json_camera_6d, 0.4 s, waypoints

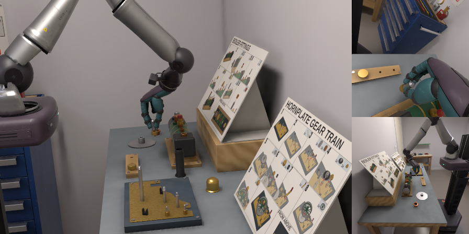R -70 22 1581, 6 96 27, -79 -12 60, 5, tips 15 37 124, 24 56 126, 6 57 124, -10 41 57, -21 41 51. Base. Camera 584, -6 -96 -27
{"arm": {"position": [-0.070, 0.022, 1.581], "rotation": [-0.610, 0.254, -0.750, -0.790, -0.121, 0.601], "gripper": 0.005, "thumb": [0.015, 0.037, 0.124], "index": [0.024, 0.056, 0.126], "middle": [0.006, 0.057, 0.124], "ring": [-0.010, 0.041, 0.057], "little": [-0.021, 0.041, 0.051]}, "base": [0.000, 0.000, 0.000]}

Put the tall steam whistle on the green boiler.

{"arm": {"position": [-0.010, -0.018, 1.597], "rotation": [0.283, 0.244, -0.928, -0.957, 0.135, -0.256], "gripper": 0.000, "thumb": [0.017, 0.047, 0.121], "index": [0.023, 0.050, 0.123], "middle": [0.006, 0.053, 0.122], "ring": [-0.010, 0.044, 0.055], "little": [-0.021, 0.042, 0.051]}, "base": [0.000, 0.000, 0.000]}
